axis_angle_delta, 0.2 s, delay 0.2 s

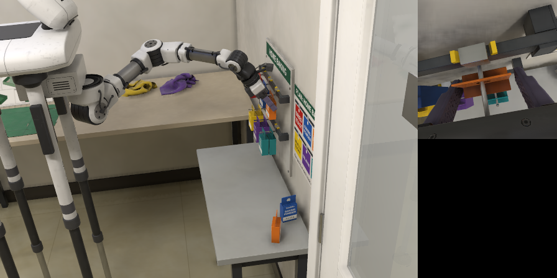R 914 33 354, 57 -1 -82, -2 -100 0, 74. Base. Camera 506 -1520 1093, 9 87 -48, 99 -14 -7

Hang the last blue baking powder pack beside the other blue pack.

position: -2.2 -0.1 0.2; rotation: -0.69 0.16 0.71 0.7
